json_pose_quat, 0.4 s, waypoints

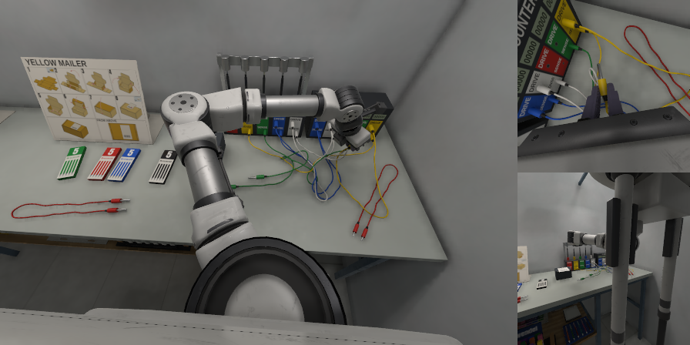R 717 -276 111, 26 -44 -86, -85 -52 1, 14. Base. Head 4 54. Camera 243 4 585, 59 4 -81, 6 -100 0
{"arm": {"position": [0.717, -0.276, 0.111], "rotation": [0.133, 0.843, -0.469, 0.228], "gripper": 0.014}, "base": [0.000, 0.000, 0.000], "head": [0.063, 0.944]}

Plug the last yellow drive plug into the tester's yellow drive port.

{"arm": {"position": [0.729, -0.190, 0.137], "rotation": [0.103, 0.891, -0.370, 0.241], "gripper": 0.000}, "head": [0.060, 0.942]}
